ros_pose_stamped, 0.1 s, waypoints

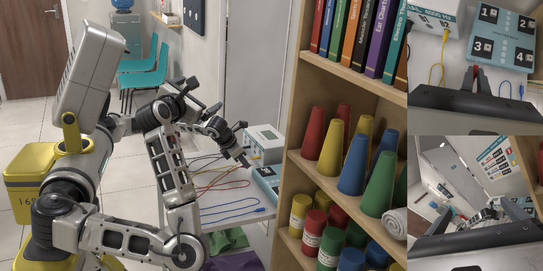R 370 42 1301, 49 87 -7, 77 -47 -42, 110. L 550 310 923, 55 15 -82, 27 -96 0, 10. Base. Camera 347 -863 1635, 3 89 -45, 100 -4 1
right_pose: {position: {x: 0.3701, y: 0.0419, z: 1.3011}, orientation: {x: -0.697, y: -0.222, z: -0.501, w: 0.463}}
right_gripper: {position: 0.1100}
left_pose: {position: {x: 0.5502, y: 0.3098, z: 0.9226}, orientation: {x: -0.945, y: -0.129, z: -0.298, w: 0.040}}
left_gripper: {position: 0.0104}
base: {forward: 0.0000, left: 0.0000, turn_left: 0.000}

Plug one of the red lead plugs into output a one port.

right_pose: {position: {x: 0.3702, y: 0.0418, z: 1.3002}, orientation: {x: -0.697, y: -0.222, z: -0.501, w: 0.462}}
left_pose: {position: {x: 0.5422, y: 0.4098, z: 0.9218}, orientation: {x: -0.945, y: -0.129, z: -0.298, w: 0.040}}
left_gripper: {position: 0.0000}
base: {forward: 0.0005, left: 0.0000, turn_left: 0.000}
